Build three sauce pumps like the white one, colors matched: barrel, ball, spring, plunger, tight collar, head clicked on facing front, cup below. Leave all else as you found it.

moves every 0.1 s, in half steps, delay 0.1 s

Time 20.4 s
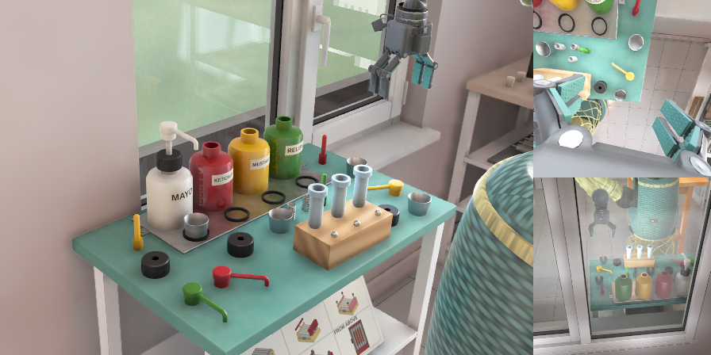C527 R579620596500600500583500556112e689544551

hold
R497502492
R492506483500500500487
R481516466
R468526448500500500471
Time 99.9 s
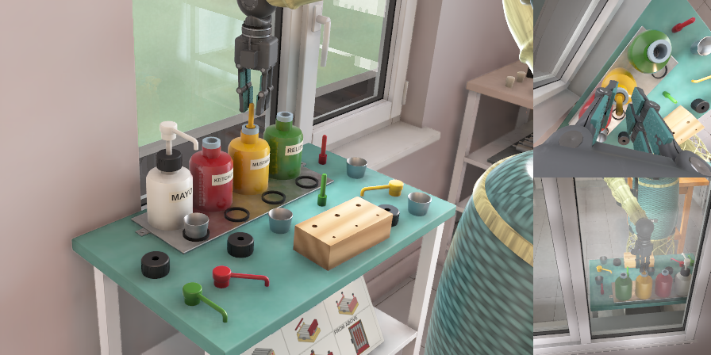C527 R501634604501600500593499463025e604542551

R519468491
R544470482
R571476472500500500506e571462488
R586496464e585462490
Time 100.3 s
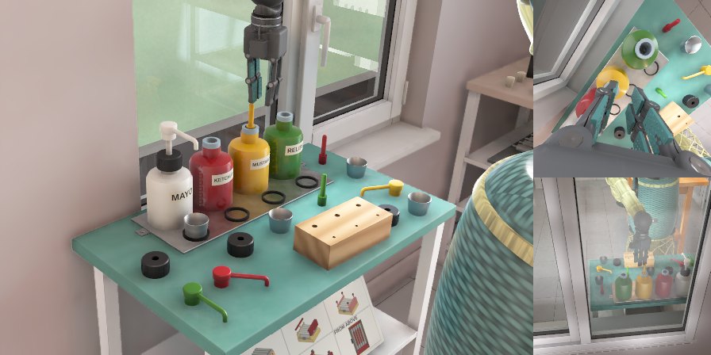C527 R508627601501600501593500463026e609537548

R589522461498500500503e584470492
R584546464e572480496
R576562467e559490502
R569574472e543496506
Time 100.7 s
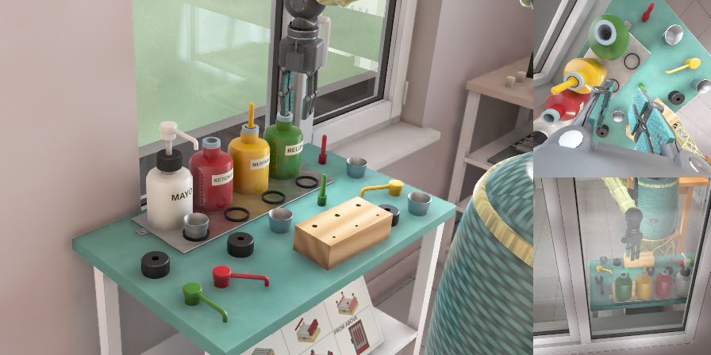C527 R526633594500600501593500463034e627531547

R561580475e534502509
R553580476e524508511
R546572481e516510510
R531554488e507508509
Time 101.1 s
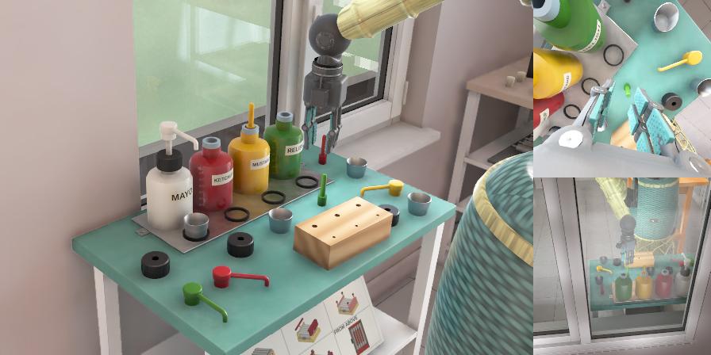C527 R539650589500600500593500463034e634531548

R519534491
R507516495
hold
hold
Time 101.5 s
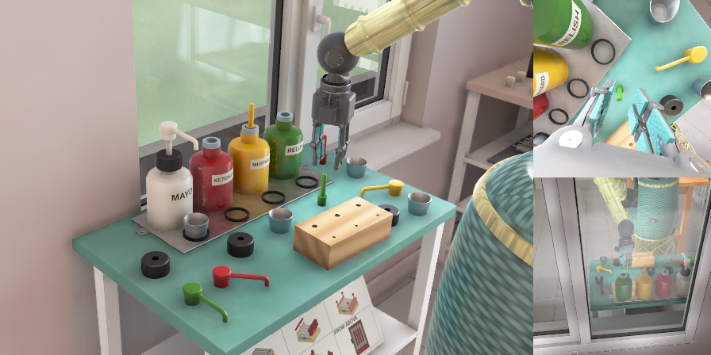C527 R543657587501600500593500463034e636532550

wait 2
R500510500500500500491
R498524500500500502500
R498540500
R500546500
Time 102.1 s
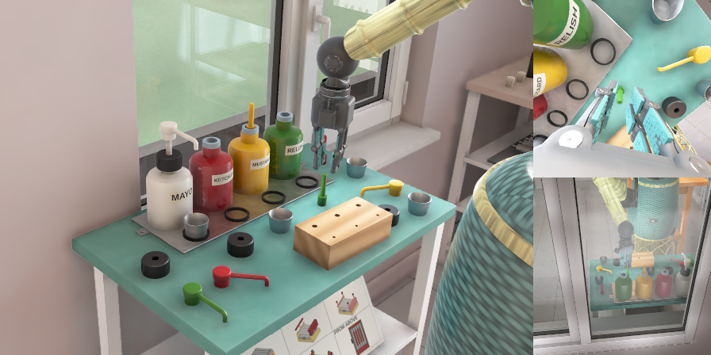C527 R542660587500600500593500463025e635533550

R500538498
R500522498e495512511
R500508498e501508508
Re501502504
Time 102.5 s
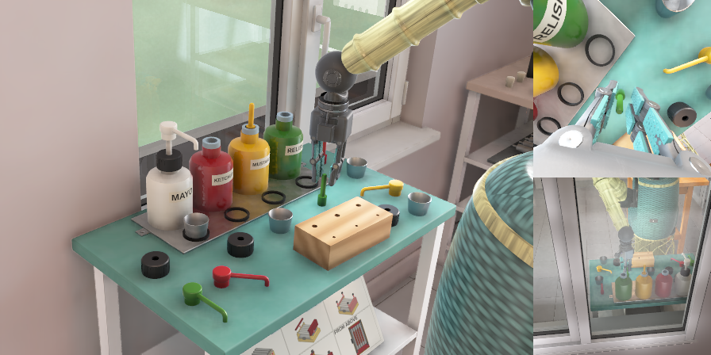C527 R542667587500600500593500463025e632535553

R500500500
R500500500500500500483
hold
hold
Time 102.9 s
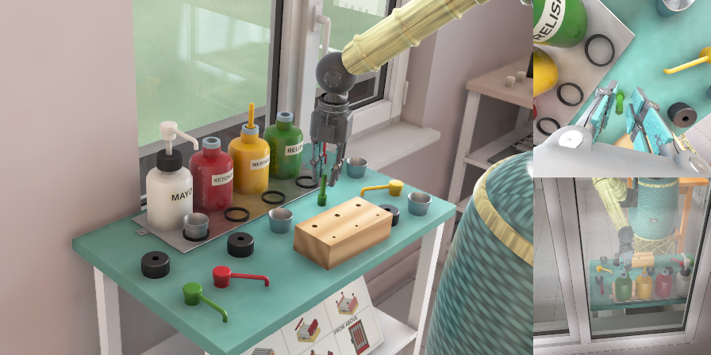C527 R542667587500600500593500463020e632536553

hold
R500496498
R500488500
R498476500
